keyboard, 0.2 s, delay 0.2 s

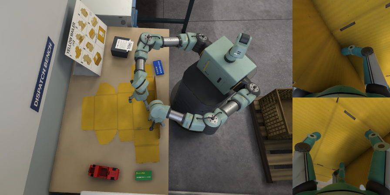R -19 1238 442, 0 100 -5, 100 1 8, 126, tips 0 -66 149, 63 36 148, -63 39 147. L 87 1269 326, 8 100 1, -99 8 -11, 4, tips 0 8 133, 13 -8 127, 0 -6 131. Base. Camera 1278, 1 94 35, 100 -1 0

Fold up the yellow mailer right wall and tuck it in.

R> d12 r26 w11 k6 q4 j1 z16 thumb 0 0 1 index -1 -1 2 L> f1 w1
